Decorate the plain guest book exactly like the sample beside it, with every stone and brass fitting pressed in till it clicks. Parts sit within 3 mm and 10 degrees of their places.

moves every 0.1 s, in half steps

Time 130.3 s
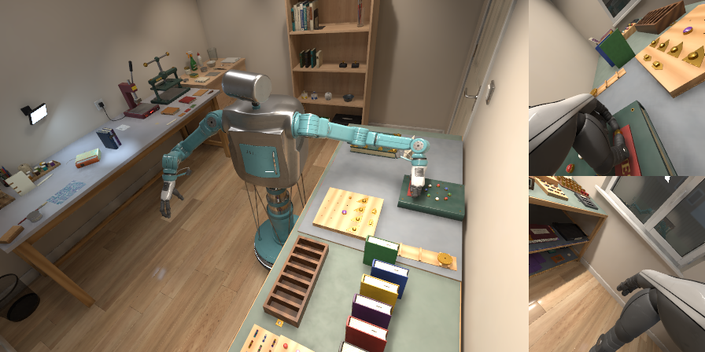C539 R352722479500600500463500407096t515488623i521606624m504606625e346701568 L630741474499600496523504597001t518466606i518444608m507456566e583697542

L500502500
hold
hold
L500502500i501503498
Lt500499500i500501500
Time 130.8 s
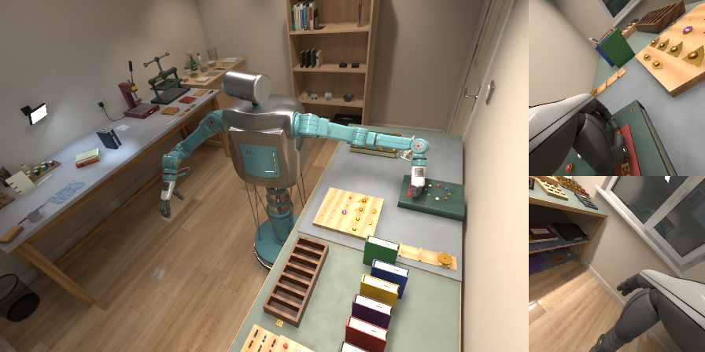C539 R352722479500600500463500407096t515488623i521606624m504606625e346701568 L630741474499600496522504597001t518466606i518444608m507456566e583697541

Lt500501500i500499500
L500498500t500502500
L500494500t500502500i500498500
L500490500t500503500i500497500
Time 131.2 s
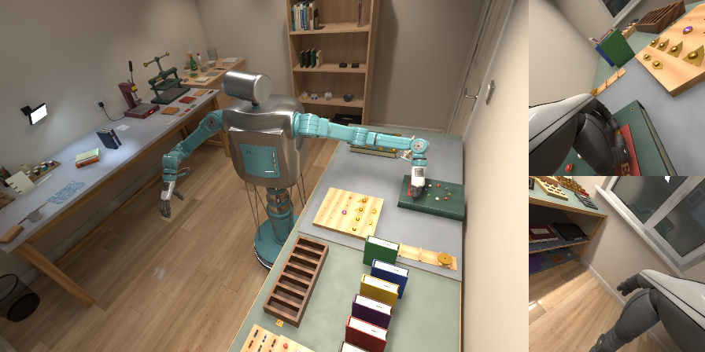C539 R352722479500600500463500407096t515488623i521606624m504606625e346701568 L630741474499600496523504597004t517468606i518442608m507456566e583697542

L498480500t500505500i499493500m500500501
L494472501t500507501i499491499m500500504
L474470504500506500500t500504500m500500506
L448472506500512500500t500501500m499500505
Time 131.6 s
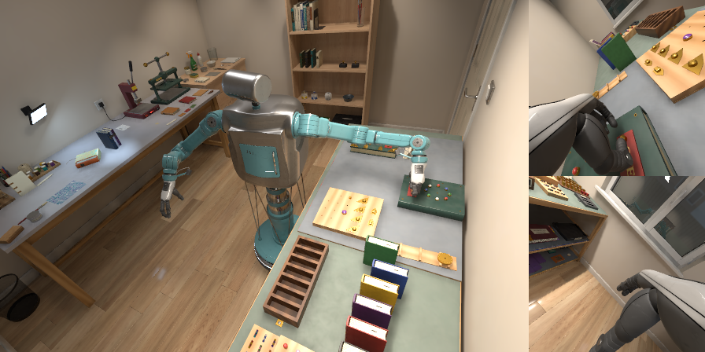C539 R352722479500600500463500407096t515488623i521606624m504606625e346701568 L627736474499600496524504597015t517474607i517433608m507457570e583696544

L422478508500522500500m499500504
L402484510500528500500
L392492510500530502500
L392498510500530502500e472508537
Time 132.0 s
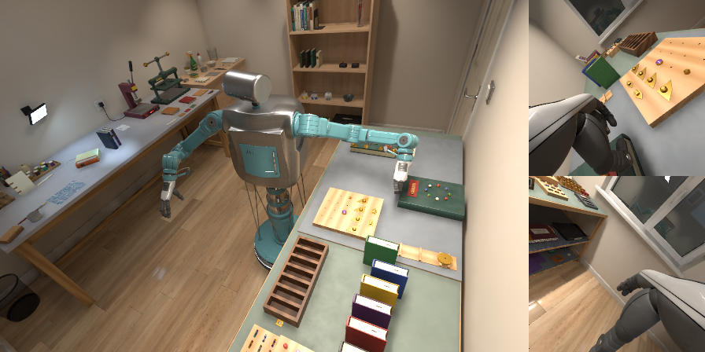C539 R352722479500600500463500407096t515488623i521606624m504606625e346701568 L608732477499600496541503591015t517474607i517432608m506457574e578699552

L392502510500532502500
L390502511500532502500
L389502509500532502500
L391502509500532502500
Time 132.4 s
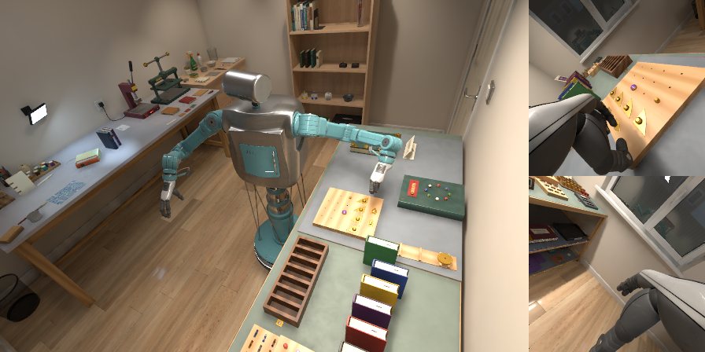C539 R352722479500600500463500407096t515488623i521606624m504606625e346701568 L585732479499600497560503580015t517474607i517432608m506457574e572701559

L394514510500532502500
L402526510500532502500
L430538506500530502500
L460544503500530502500
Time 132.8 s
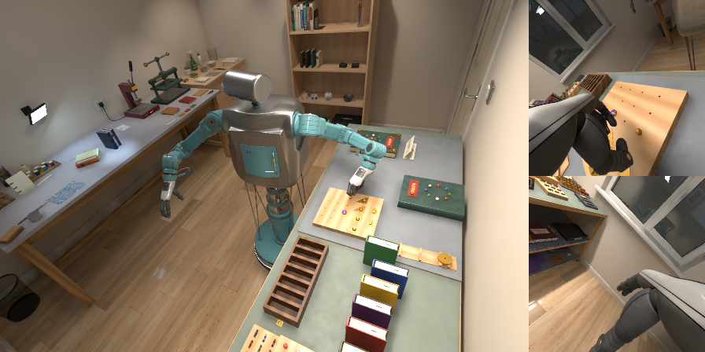C539 R352722479500600500463500407096t515488623i521606624m504606625e346701568 L566737482498600498577503564015t517474607i517432608m506457574e567703561

L482536502500524502500
L494520499500518502500
L500508500500510500500
hold
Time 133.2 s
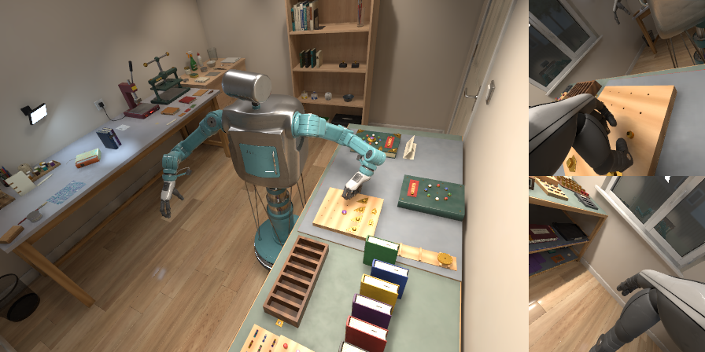C539 R352722479500600500463500407096t515488623i521606624m504606625e346701568 L563742482497600498585503553015t517474607i517432608m506457574e568704559

hold
hold
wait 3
L495512507t500495500i500505500
L491524514
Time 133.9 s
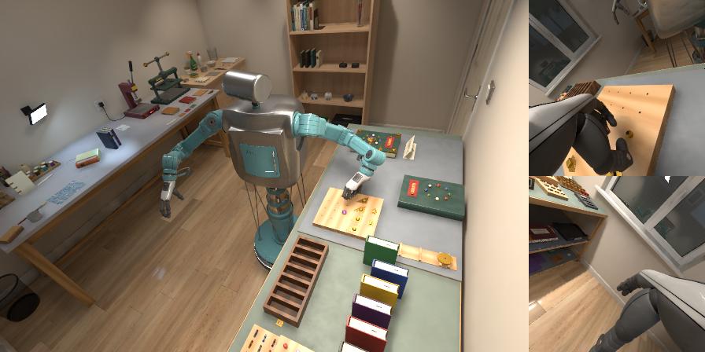C539 R352722479500600500463500407096t515488623i521606624m504606625e346701568 L563743482497600498585503553013t517473607i517433608m506457574e568704560

L492528512i500505500
L497524505t500498500i500505500
L500516500i501505500
Lt500498500i501505500
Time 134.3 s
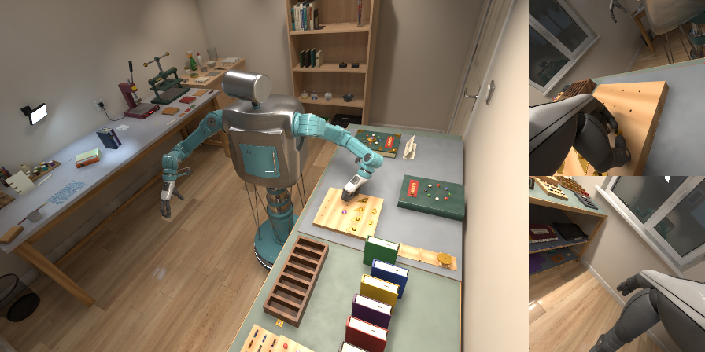C539 R352722479500600500463500407096t515488623i521606624m504606625e346701568 L562747484497600498585503553006t518468606i518439608m506457574e565705561

Lt500498500i501505500
Lt500497500i500505500
Lt500497500i500505500
Lt500500499i500501499
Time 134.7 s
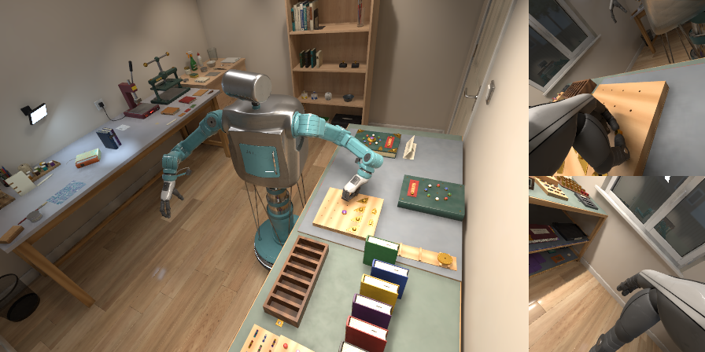C539 R352722479500600500463500407096t515488623i521606624m504606625e346701568 L562747484497600498585503553002t517467607i518443608m506457574e565705561

Lt500499499i500501499m500500497
Lt501498499i501503499
Lt501497499m500500497
Lm500500497
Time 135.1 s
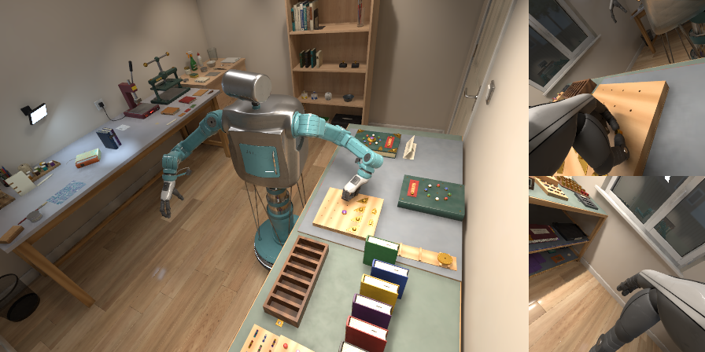C539 R352722479500600500463500407096t515488623i521606624m504606625e346701568 L562748484497600498585503553001t518466606i519444608m506457571e565705561

hold
Lt500498499i500503499m500500497
hold
hold
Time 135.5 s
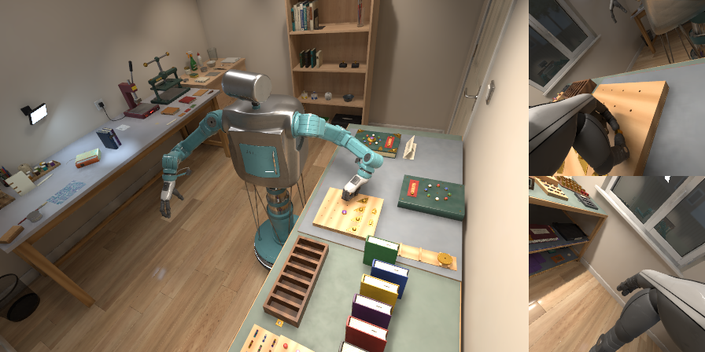C539 R352722479500600500463500407096t515488623i521606624m504606625e346701568 L562748484497600498585503553001t518466606i519444608m506457568e565705561

L502498500
L502494500
L500490500
L500484500
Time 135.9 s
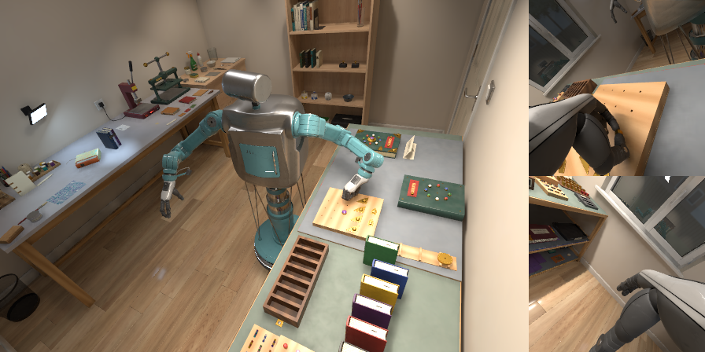C539 R352722479500600500463500407096t515488623i521606624m504606625e346701568 L563746484497600498585503553001t518466606i519444608m506457567e566705561

L500476500
L504466501500494500500
L511456502500484500500
L536452506500470500500
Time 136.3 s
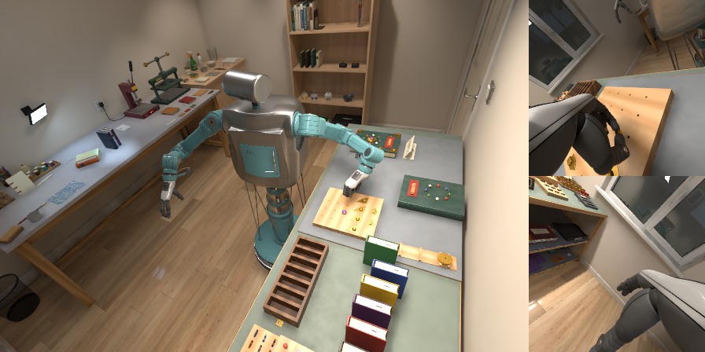C539 R352722479500600500463500407096t515488623i521606624m504606625e346701568 L564740484498600498582503557001t518466606i519444608m506457567e567703562

L571454513500458500500
L599466518500448502500
L609482520498446500500
L614494521500446500500
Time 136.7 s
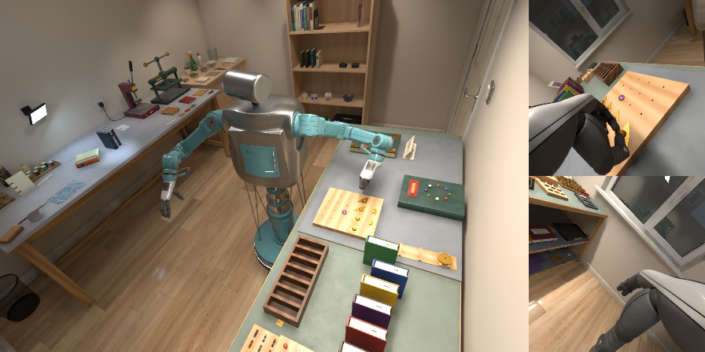C539 R352722479500600500463500407096t515488623i521606624m504606625e346701568 L582732487498600497558504582001t518466606i519444608m506457567e566700566

L614498521500446500500
L615500519500446498500
L615500519502446498500
L613502519502446498500
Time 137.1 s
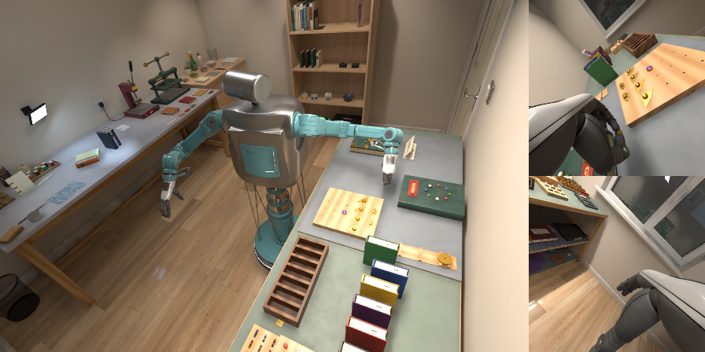C539 R352722479500600500463500407096t515488623i521606624m504606625e346701568 L606732491498600497522504598001t518466606i519444608m506457567e568698565

L613502519500446498500
L613502519500446498500
L615502519502446498500
L603506518502446498500
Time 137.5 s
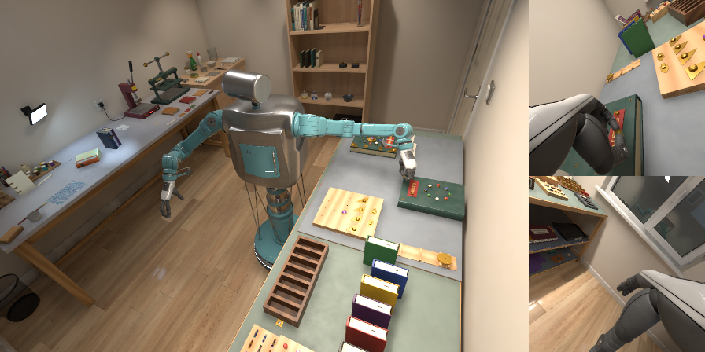C539 R352722479500600500463500407096t515488623i521606624m504606625e346701568 L630732495500600496482504598001t518466606i519444608m506457567e573696561

L577512513502446498500
L549514507502452498500
L525514502502462498500
L510510500500476498500
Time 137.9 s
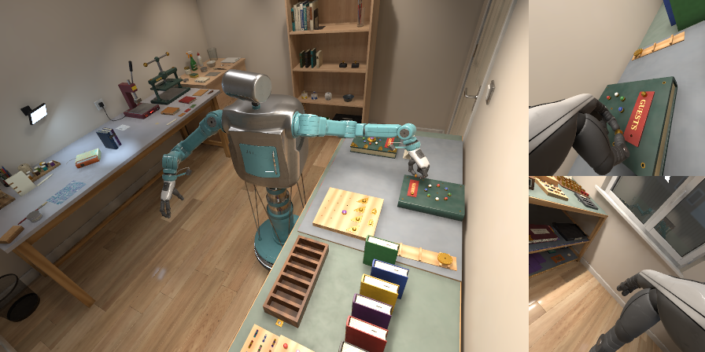C539 R352722479500600500463500407096t515488623i521606624m504606625e346701568 L642734496501600497450503587001t518466606i519444608m506457567e574697560

hold
hold
hold
hold
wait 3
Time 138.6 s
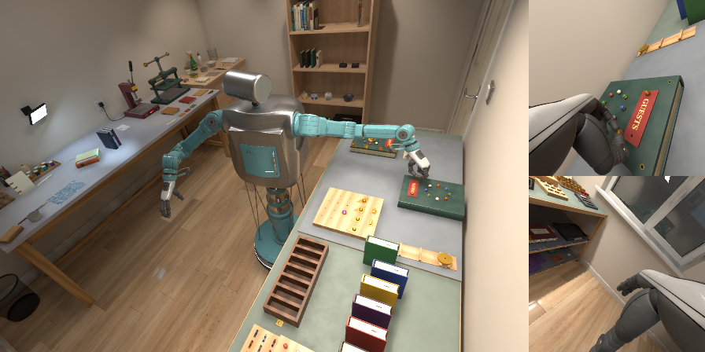C539 R352722479500600500463500407096t515488623i521606624m504606625e346701568 L643735496502600497447504585001t518466606i519444608m506457567e573697560

L493510495
L486518491
L488518492
L495514497
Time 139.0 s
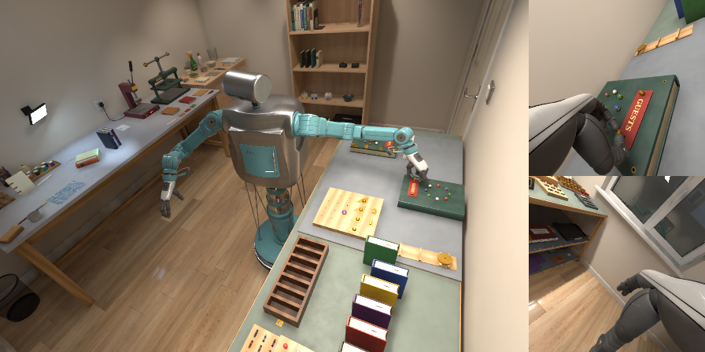C539 R352722479500600500463500407096t515488623i521606624m504606625e346701568 L641738495502600497447504585001t518466606i519444608m506457567e572699560

L500514500
L500514500
L500510500
hold
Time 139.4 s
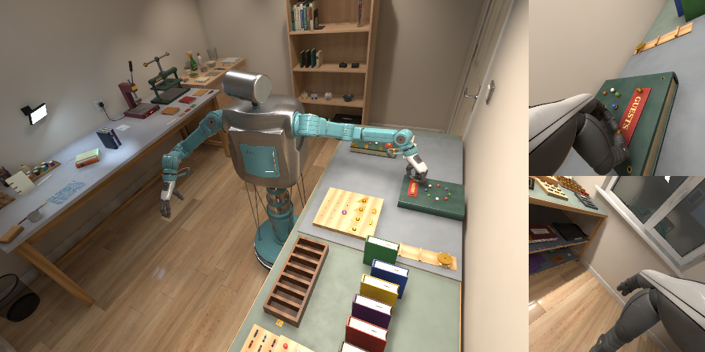C539 R352722479500600500463500407096t515488623i521606624m504606625e346701568 L641740495502600497447504585001t518466606i519444608m506457567e572700560

L500504500t499499500i501504498m500499499
hold
L500504500
hold
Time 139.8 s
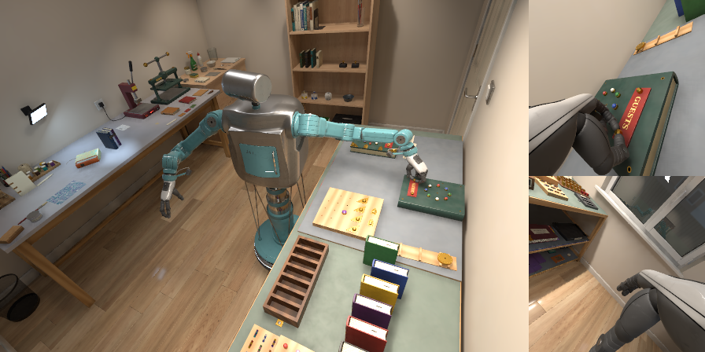C539 R352722479500600500463500407096t515488623i521606624m504606625e346701568 L641740495502600497447504585002t517466606i519444608m506456566e572700559

hold
hold
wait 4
L500498502
L500494500
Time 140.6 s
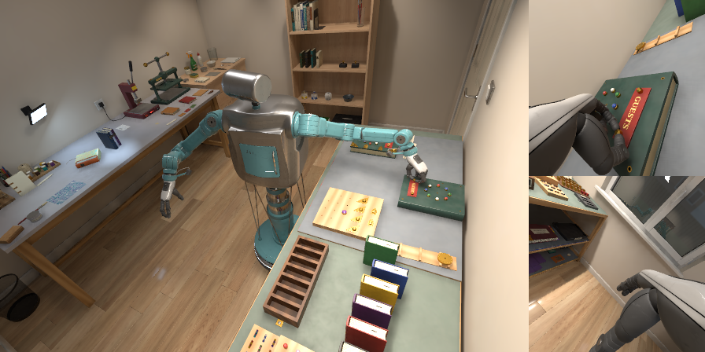C539 R352722479500600500463500407096t515488623i521606624m504606625e346701568 L641740495502600497447504585002t517466607i519444608m506456566e572700559

hold
L502498500
L502502500
L502504500
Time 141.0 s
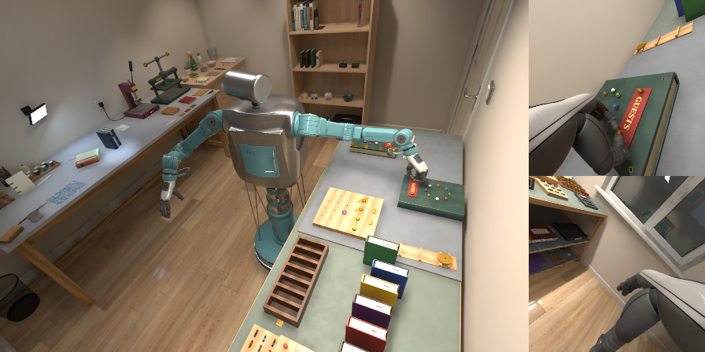C539 R352722479500600500463500407096t515488623i521606624m504606625e346701568 L641740495502600497447504585002t517466607i519444608m506456566e572700559

L500506500
L500506500
hold
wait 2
Li500502499
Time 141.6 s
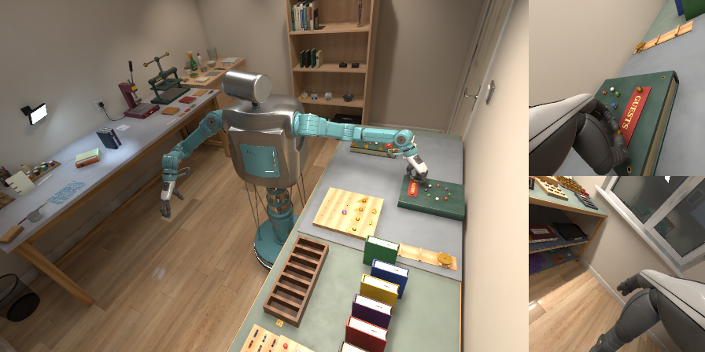C539 R352722479500600500463500407096t515488623i521606624m504606625e346701568 L641741495502600497447504585002t517466607i519444608m506456566e572700559

L500502500t499500500i500501500
Lt500501500i500499500
L500498500t500502500i500498500
L500494500t500503500i500497500
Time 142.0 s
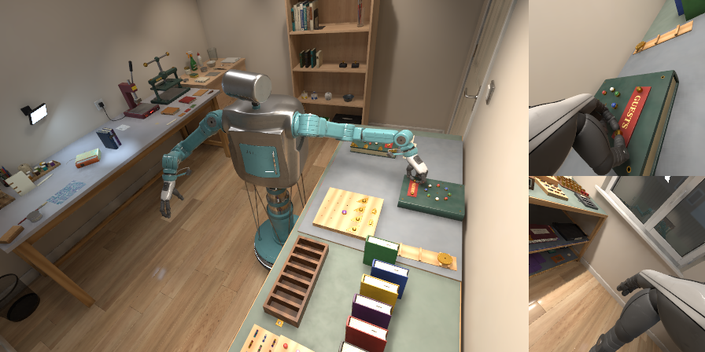C539 R352722479500600500463500407096t515488623i521606624m504606625e346701568 L641741495502600497447504585004t517468607i519442608m506456566e572700559

L500490500t500503500i500497499
L500482500t500508500i499491499m500501503
L499472496t499512500i498486500m500501505
L498468474500498500500t499513501i498485500m500500506
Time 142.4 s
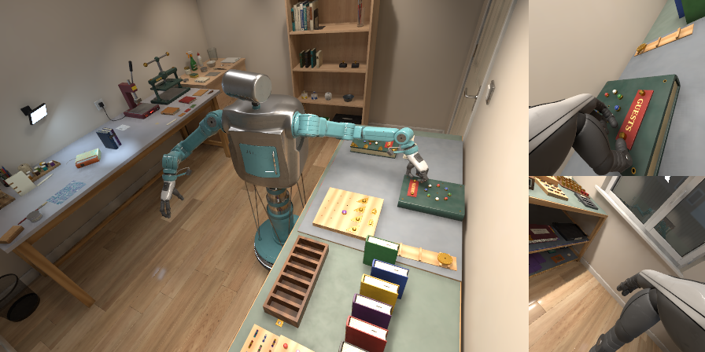C539 R352722479500600500463500407096t515488623i521606624m504606625e346701568 L641738495502600497447504585013t517474607i518436608m506456568e572699560

L496470446500496500500t499507500
L493478413500496500500m500500503
L491486391500494500500t500500499i499499500
L491492381500494500500
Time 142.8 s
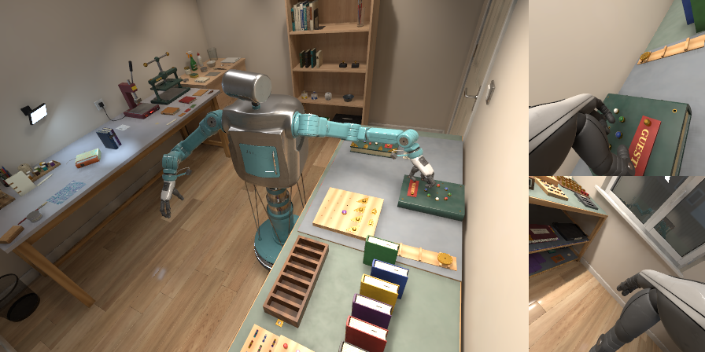C539 R352722479500600500463500407096t515488623i521606624m504606625e346701568 L639732478502600497444503583028t516483607i517424608m506457574e578698552

L491496379500494500500
L489500379500494500500
L489500379500494498500
L491500379500492498500
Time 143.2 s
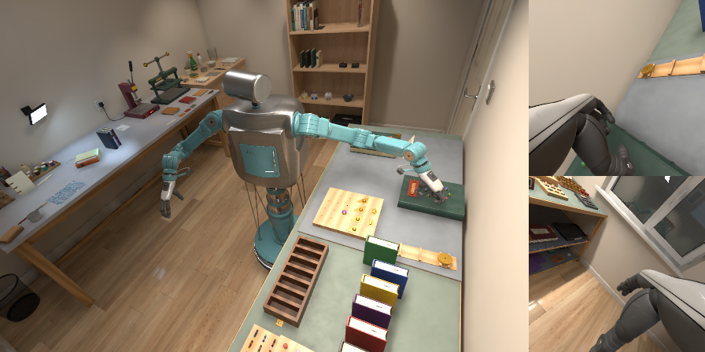C539 R352722479500600500463500407096t515488623i521606624m504606625e346701568 L637732453502600498440503580028t516483607i516424608m506457574e585697535

L491498379500492500500
L491498379500494500500
L489500379498494498500
L489500379498494498500
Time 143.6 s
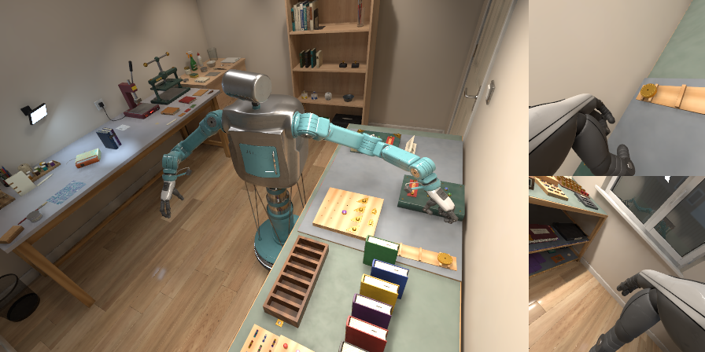C539 R352722479500600500463500407096t515488623i521606624m504606625e346701568 L634732427502600498436503577028t516483607i516424608m506457574e589692513

L490502383500494500500
L493506405500496500500
L495514431498496500500
L493520444
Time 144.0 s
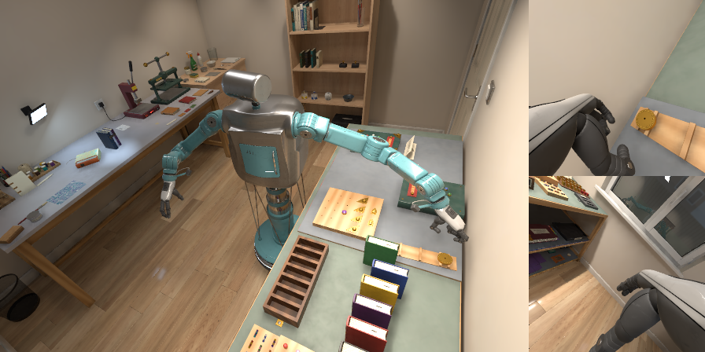C539 R352722479500600500463500407096t515488623i521606624m504606625e346701568 L632733408502600499434503575028t516483607i516424608m506457574e588684494

L496520448498496500500e480482439
L499530459500494498500e475498446
L500540471500494498500e469514456
L496536484
